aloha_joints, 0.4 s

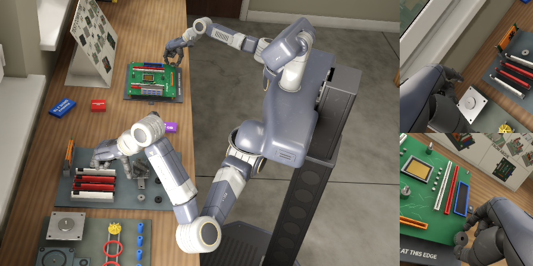R joints 65 79 -81 54 91 -56 -24, 598 -492 43, 0 0 -100, 99 15 0, 15, tips 15 26 125, 15 69 126, 6 44 74, -10 40 66, -22 39 60. L joints 80 84 -47 102 80 -98 15, 431 395 251, 1 1 -100, -100 0 -1, 72, tips 15 13 123, 15 -106 123, 6 -43 74, -10 -40 66, -21 -39 59. Torso joints 459. Base. Camera -51 1276 1293, 19 -73 -66, -93 -35 11
[1.400, 1.464, -0.820, 1.783, 1.399, -1.703, 0.261, 0.75, 0.015, 0.013, 0.123, 0.015, -0.106, 0.123, 0.006, -0.043, 0.074, -0.010, -0.040, 0.066, -0.021, -0.039, 0.059, 1.129, 1.387, -1.417, 0.947, 1.588, -0.984, -0.426, 0.16, 0.015, 0.026, 0.125, 0.015, 0.069, 0.126, 0.006, 0.044, 0.074, -0.010, 0.040, 0.066, -0.022, 0.039, 0.060, 0.459, 0.000, 0.000, 0.000]

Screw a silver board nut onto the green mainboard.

[1.400, 1.464, -0.819, 1.784, 1.399, -1.703, 0.261, 0.75, 0.015, 0.012, 0.123, 0.015, -0.106, 0.124, 0.006, -0.043, 0.074, -0.010, -0.040, 0.066, -0.021, -0.039, 0.059, 1.081, 1.373, -1.345, 0.824, 1.685, -1.086, -0.718, 0.18, 0.015, 0.025, 0.125, 0.015, 0.069, 0.126, 0.006, 0.043, 0.074, -0.010, 0.040, 0.066, -0.021, 0.039, 0.060, 0.459, 0.000, 0.000, 0.000]
